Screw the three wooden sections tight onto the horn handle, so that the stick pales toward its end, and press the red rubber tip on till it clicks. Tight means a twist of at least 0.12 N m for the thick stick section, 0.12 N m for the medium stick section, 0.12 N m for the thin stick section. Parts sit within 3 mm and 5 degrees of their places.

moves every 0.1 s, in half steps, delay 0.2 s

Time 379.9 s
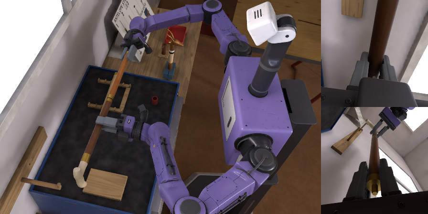C553 R477747500478503403557419485021e572736568 L458748421402501519499400496023e533730330

R502498498475500386500
R502498500485500433500 L502498500498500500500
hold
R500498500497500490500
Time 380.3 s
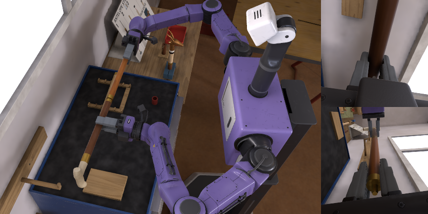C553 R476748500479502402504400497021e572736568 L458748421402501519499400496023e533731330

hold
hold
hold
R502500500
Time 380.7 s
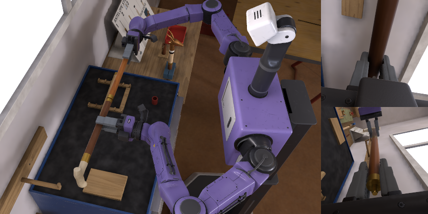C553 R476748500479502402499400498021e571736568 L458748421402501519498400496023e533730330

hold
R504500500
hold
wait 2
R502498500510500547515
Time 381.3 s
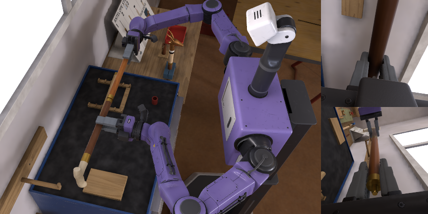C553 R476748500479502402499400498021e572736568 L458748421402501519498400496023e533731330

R502498500522500597512
R502498500531500638500
R502498500534500656500
R502500500535498662500
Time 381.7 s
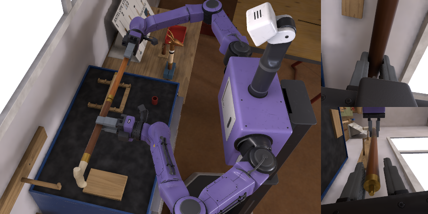C553 R477747500478503402535407490033e572736568 L458748421402501519498400497023e533730330

R502500500537498664500
R500500500537498664500
R500498500537500664500
R500498500535500664500
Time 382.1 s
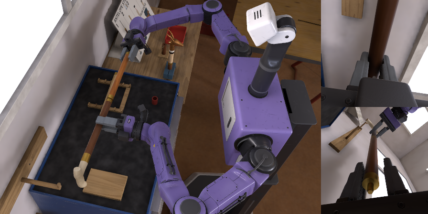C553 R479747499477502403592469477033e572737568 L458748421402501519498400497023e533730330

R502498500535500664500e502512500 Le498500500
R502500500535500664500
R502500500537500664500 L502498500502500500500
R500500500537500664500
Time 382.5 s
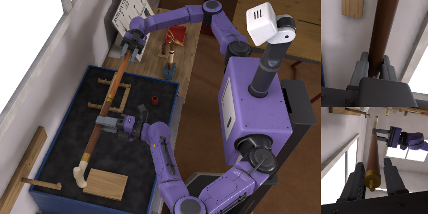C553 R481748499476500403581555480033e572738568 L458748421402501519498400497023e533730330

R500500500537500664500
R500500500537498664500
R502500500535498664500
R502498500535498664500
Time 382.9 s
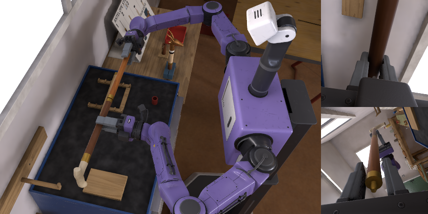C553 R481750499476499403509600497033e572739568 L458748421402501519498400496023e533731330

R502498500535500664500
R502498500535500664500
R502500500535500664500
R500500500537500664500
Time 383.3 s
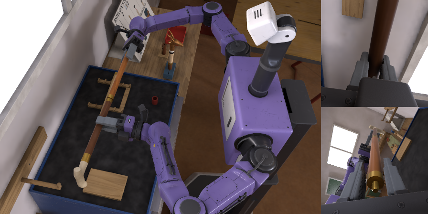C553 R479751499478498402430570515033e573740568 L458748421402501519498400496023e533731330

R500500500537500664500e500512498
R500500500537498664500
R500500500534498656481
R500498500525498616500
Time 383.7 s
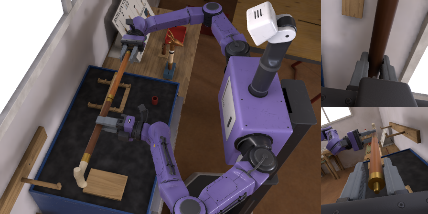C553 R477751500479500402403488521033e573741568 L458748421402501519498400496023e533731330

hold
R502500500506500530500
R502500500500500502500
R502500500490500455492
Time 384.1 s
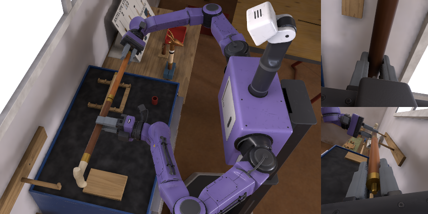C553 R476750500480501402421441516021e572742568 L458748421402501519498400496023e533731330

R502500498479500405500
R502498498469500366500
R502500498466500346500
R502498500465500340500 L500498500
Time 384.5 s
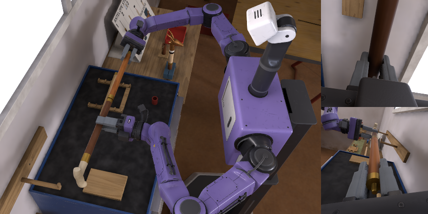C553 R477751500480500402405475520021e573741568 L458748421402501519498400496023e533731330

R502498500463500336500
R502498500463500336500
R502500500463500336500
R502500500463500336500
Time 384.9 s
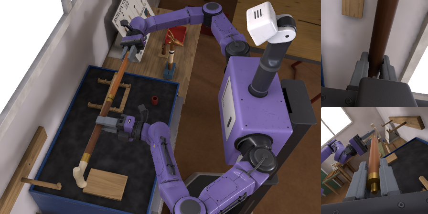C553 R479752499478498403427567515021e573740568 L458748421402501520498400496023e533731330

R502500500463500336500
R502500500463500336500
R502498500463500336500e498500498
R502498498463500336500
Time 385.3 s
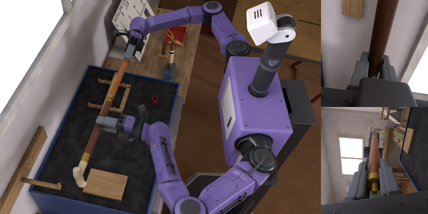C553 R481750499476499403505600497021e573739568 L458748421402501520498400496023e533731330

R502498498463500336500
R500498498463500336500
R500498498463500336500
R500498498463500336500
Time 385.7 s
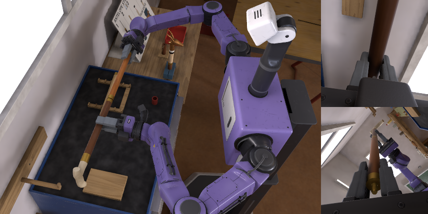C553 R481748499475501403579558480021e573738568 L458748421402501520498400496023e533731330

R502498500463500336500
R502498500463500336500
R502498500463500336500
R502498500463500336500
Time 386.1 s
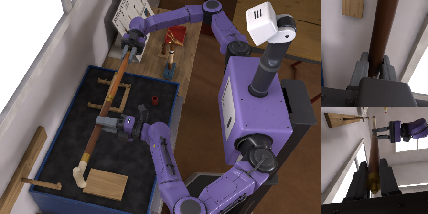C553 R479747499476503403596484476021e572737568 L458748421402501520498400496023e533731330

R502500498463500336500
R502500498463500336500e500498500
R502500498466500352500 Le498494504
R502500500485500433500
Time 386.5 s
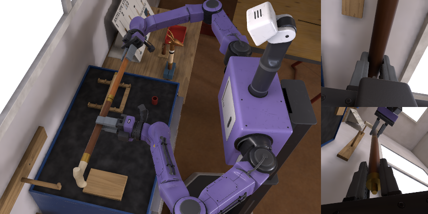C553 R477747499478503402538408489021e572736568 L458748421402501520498400496023e533731330

R502500500504500528515
R502500500522498607512
R502498500531498644500
R502498500534498658500e502512500 Le500500498
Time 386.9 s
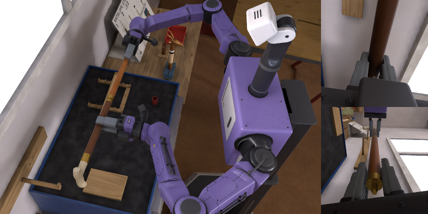C553 R477747499478503402545412487033e572736568 L458748421402501519498400496023e533730330

R502498500535500662500
R502500500535500664500
R500500500537500664500
R500500500537500664500
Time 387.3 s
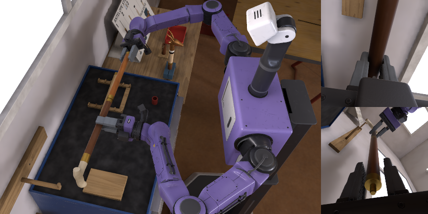C553 R479747499476502403595480477033e572738568 L458748421402501519498400496023e533730330

R500500500537500664500
R500500500537500664500
R500500500535498664500
R502498500535498664500
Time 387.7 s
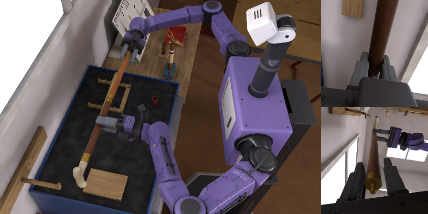C553 R481748498475501403581555480033e572738568 L458748421402501519498400496023e533730330

R502500500535498664500
R502498500535500664500
R502498500537500666500
R502500500537500664500
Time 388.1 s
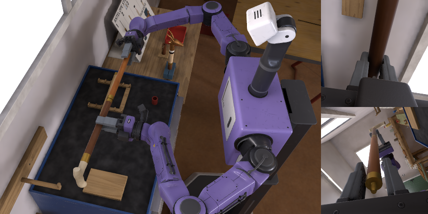C553 R481750498477499403509599496033e572739568 L458748421402501519498400496023e533730330

R502500500537500666500e504510500
R502500500535500664500
R500500500535498664500
R500498500535498664500
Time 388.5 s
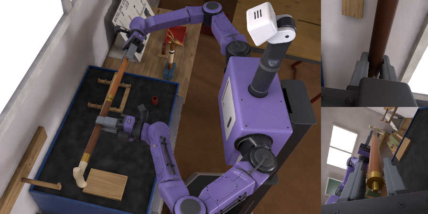C553 R479752499478499402423561516033e573740568 L458748421402501519498400496023e533730330

R500500500535498664500
R502500500535500664500
R502498500534500656500
R502500500525500616500
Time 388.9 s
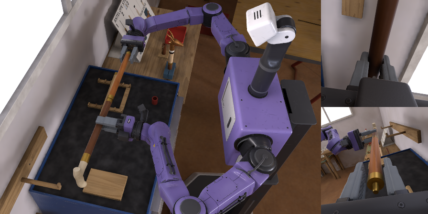C553 R477751499480499402403488520033e572741568 L458748421402501519498400496023e533730330

hold
R500500500
hold
hold
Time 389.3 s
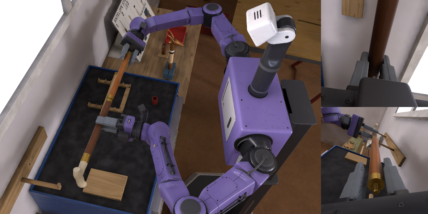C553 R476750500480500402421441516033e573741568 L458748421402501519498400496023e533730330

hold
R502498500500500500481
hold
hold
hold
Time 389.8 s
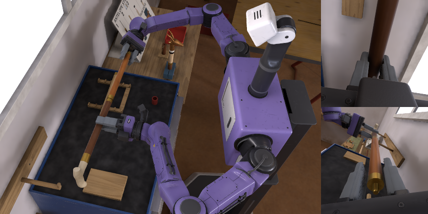C553 R476750500480500402421440516021e572741568 L458748421402501519498400496023e533730330

R502500500499500492500
R502500500490500453492
R500500500479500405500
R500500500471500366500
R500498500468500346500
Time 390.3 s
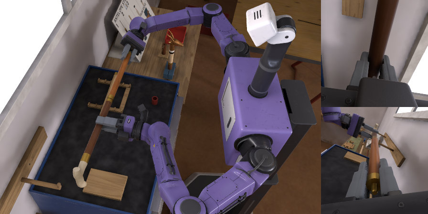C553 R477751500480500402415450518021e573741568 L458748421402501519498400496023e533730330

R502500500465500340500
R502500500465500338500e502500498
R502500500465500336500
R502500500465500336500
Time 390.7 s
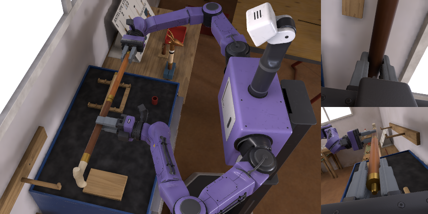C553 R478752499478498402410539519021e573740568 L458748421402501519498400496023e533730330

R502500500463500336500
R502500500463500336500
R502498498463500336500
R502498498463500336500
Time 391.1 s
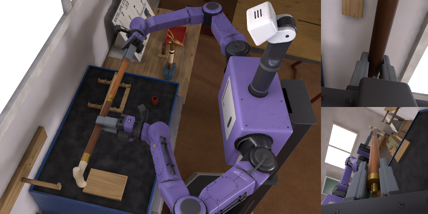C553 R480751499476498403462592507021e573740568 L458748421402501520498400496023e533730330

R502498498463500336500
R502498500463500336500
R502498500463500336500
R502498500463500336500
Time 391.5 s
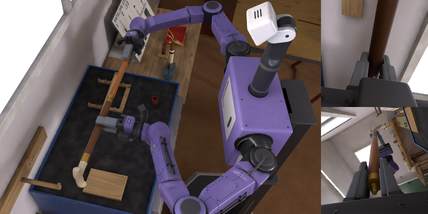C553 R481749498475500403546588488021e572738568 L458748421402501520498400496023e533730330

R502498500463500336500
R500498498463500336500e496500496
R500498498461500337500
R500500500461500337500
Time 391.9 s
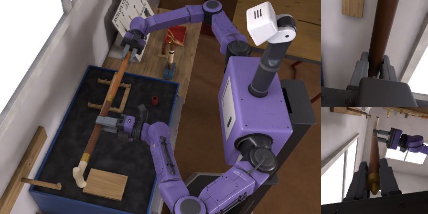C553 R480747498475502403595518476021e572737568 L458748421402501520498400495023e533730330

R502500500461500337500 L502498500498500502500
R502500500463500336500
R502498500463500336500
R500498500466500352500
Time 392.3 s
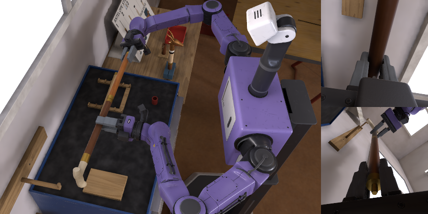C553 R478747499477503403573434481021e572737568 L458748421402501519498400496023e533730330

R500498500485500431500
R500498500504500524514
R502498500522500601512
R502500500529500640500 L500498500
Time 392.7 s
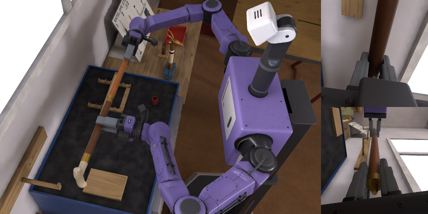C553 R476748499479503402517402493023e572736568 L458748421402501519499400496023e533730330

R502500500534500654500e502512500 Le500500498
R502500500534498658500
R500500500534500658500
R500500500534500658500
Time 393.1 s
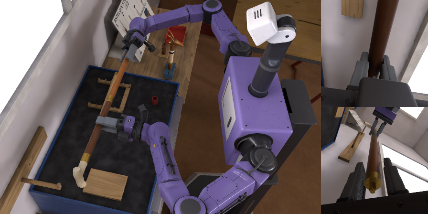C553 R478747499477502403576438481033e572737568 L458748421402500519499400496023e533730330

R502500500534500658500
R502498500536500658500
R502500500536500658500
R502498500535500660500
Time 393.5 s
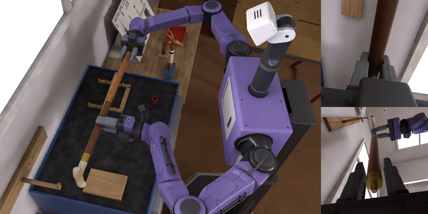C553 R480747498476501403595518476033e572738568 L458748421402501519499400496023e533730330

R502500500534498658500
R500500500534498658500
R500498500534500658500
R500500500535500660500
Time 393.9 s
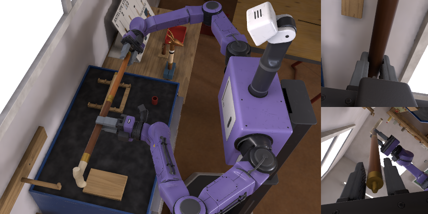C553 R481749498476500403548587488033e572739568 L458748421402501519499400496023e533730330

R502500500535500660500e504510500
R502500500535500660500
R502500500534500658500
R500498500534500658500
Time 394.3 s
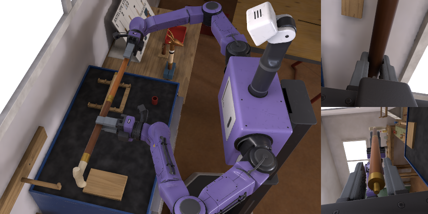C553 R480751498477498403467594506033e572740568 L458748421402501519499400496023e533730330

R500498500534500658500
R502500498534498658500
R502500498534498658500
R502500498534498652479
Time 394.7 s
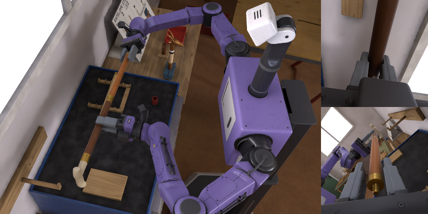C553 R478752499479498402409536520033e572741568 L458748421402500519499400496023e533730330

R500500500525500612500
hold
R502500500506500528500
R502500500500500502500
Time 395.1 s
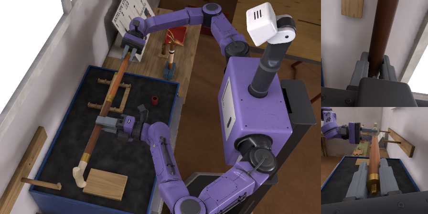C553 R476751499480500402410462519021e572741568 L458748421402500519499400496023e533730330

R502500500491500457500
R502500500479500409500
R500500500472500370500
R500500500468500352500e500502498
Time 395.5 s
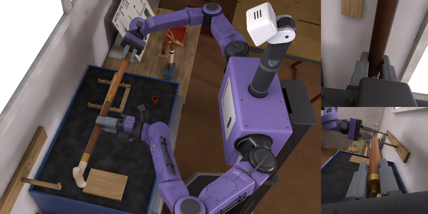C553 R477751499480500402408465519021e572741568 L458748421402501519499400496023e533730330

R500498500466500344500
R502498500466500342500
R502500500466500342500
R502498500466500342500
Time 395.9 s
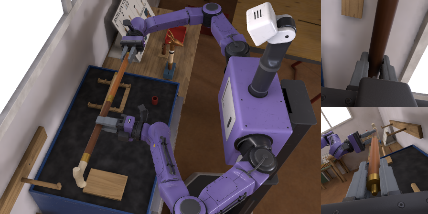C553 R478752499479498402411542519021e572741568 L458748421402501519499400496023e533730330

R502498500466500342500
R502498500465500340500
R504500500465500340500
R504500502466500342500
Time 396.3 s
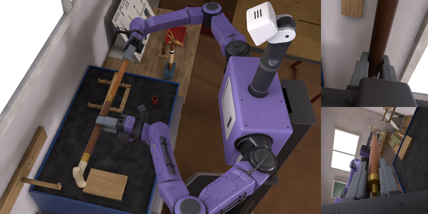C553 R480751498476498403473596505021e572740568 L458748421402501520499400496023e533730330

R502500500466500342500
R502498500466500342500
R500498500464500342500
R500498500464500342500
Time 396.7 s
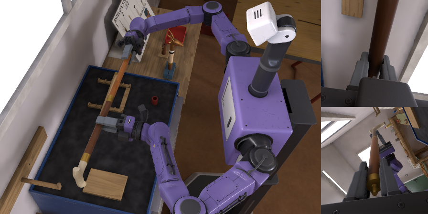C553 R481749498475500403562577484021e572738568 L458748421402501520499400496023e533730330

R502498500464500342500
R502498500464500342500e498498498
R502498500463500340500
R502498500463500340500
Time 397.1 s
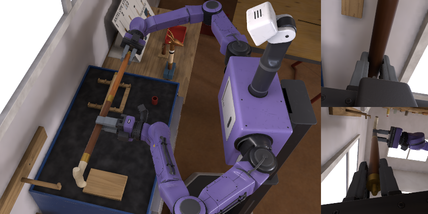C553 R480747498475502403596512476021e572737568 L458748421402500519499400495023e533730330

R502498500464500342500
R502500500464500342500
R502500500464500342500
R500498502466500350500
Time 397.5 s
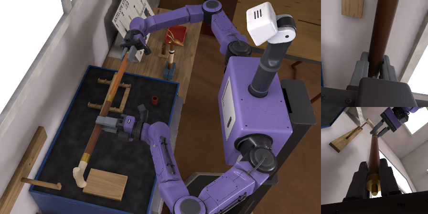C553 R478747498477503403571432481021e572737568 L458748421402501519499400495023e533730330

R500498502475500388500
R500498502485500433500
hold
R502500500
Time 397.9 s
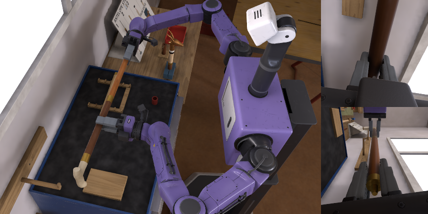C553 R476748499479503402507400496021e571736568 L458748421402501519498400496023e533730330

hold
hold
hold
L502498500500500502514
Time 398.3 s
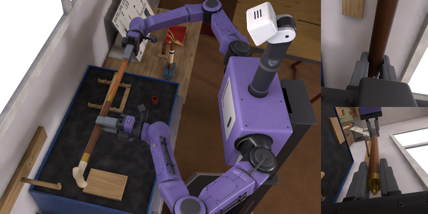C553 R476748499479503402500400497021e572736568 L458748421402501519498400496023e533730330

L502498500500500502506
hold
hold
R500498496 L500500496
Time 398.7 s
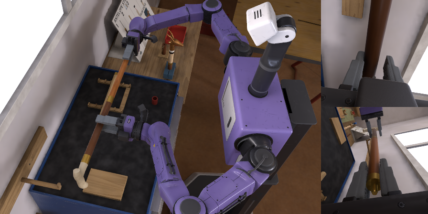C553 R476748499479503402499400497021e572736568 L458748421402501519498400496030e533730330

R499498486 L497498492
R495498466 L497498486
R489498443 L497498482
R486498421 L498498478
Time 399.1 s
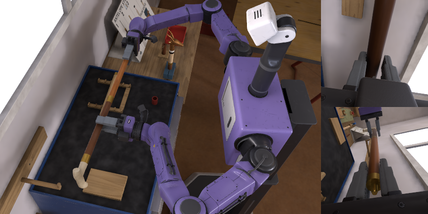C553 R476748498479503402499400497021e571736568 L458748420402501519498400496029e534730330

R485498409 L496498474
R482498403 L496498472
R482498403 L496498474
R483498413 L498498478
